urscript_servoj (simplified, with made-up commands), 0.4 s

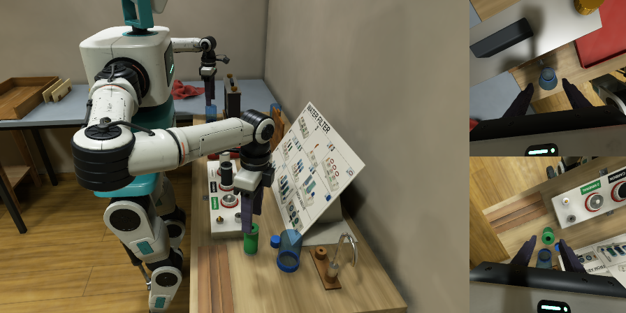R joints 92 84 -100 120 -93 83 -115, 355 -387 121, 0 0 -100, 48 88 0, 60. L joints 120 108 -120 130 -98 94 10, 267 437 131, 0 0 -100, -23 -97 0, 76. Torso joints 392. Base. Camera 260 -941 648, 8 85 -52, 100 -9 0
right: servoj([1.6088, 1.4639, -1.7397, 2.0880, -1.6279, 1.4530, -2.0122])
right: rq_move(136)
left: servoj([2.0948, 1.8911, -2.0991, 2.2739, -1.7122, 1.6490, 0.1825])
left: rq_move(104)
set_torso([0.392])
set_base([0.000, 0.000, 0.0000])

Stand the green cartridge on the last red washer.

right: servoj([1.5346, 1.4405, -1.7769, 2.0696, -1.6886, 1.3590, -1.9971])
left: servoj([2.0947, 1.8920, -2.0988, 2.2739, -1.7124, 1.6490, 0.1816])
set_base([0.000, 0.000, 0.0002])
